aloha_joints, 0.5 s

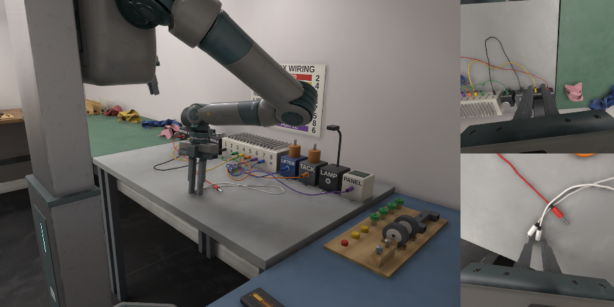R joints 53 21 -109 121 -127 84 87, 277 -55 18, -15 -5 -99, 35 -94 0, 22. L joints 101 90 -109 127 -104 74 -136, 450 500 295, 23 2 -97, -9 100 0, 22. Torso joints 874. Base. Camera -338 -924 460, 64 72 -28, 75 -66 0
[1.771, 1.575, -1.897, 2.215, -1.808, 1.300, -2.380, 0.17, 0.930, 0.371, -1.896, 2.106, -2.220, 1.464, 1.511, 0.17, 0.874, 0.000, 0.000, 0.000]

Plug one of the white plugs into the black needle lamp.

[1.771, 1.574, -1.898, 2.215, -1.809, 1.299, -2.380, 0.17, 0.955, 0.356, -1.893, 2.061, -2.189, 1.438, 1.481, 0.17, 0.874, 0.000, 0.000, 0.000]
